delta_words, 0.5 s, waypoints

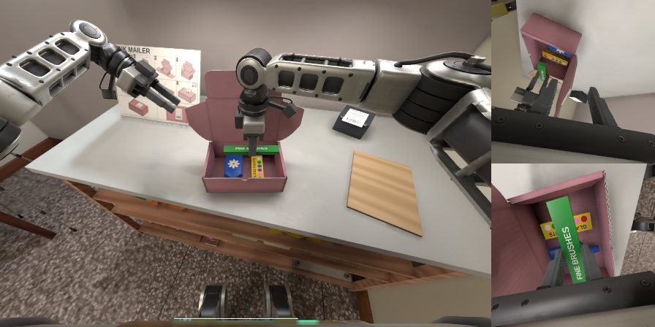R 20 328 349, 1 100 -1, -2 -1 -100, 27. L -213 246 448, 71 71 -6, -7 15 99, 49. Base. Head 0 49. Camera 456, 0 75 66, 100 0 0

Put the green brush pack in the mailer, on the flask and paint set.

R left 21 down 80 away 3 tipaway 1 ccw 1 close 10 L right 0 B500500500
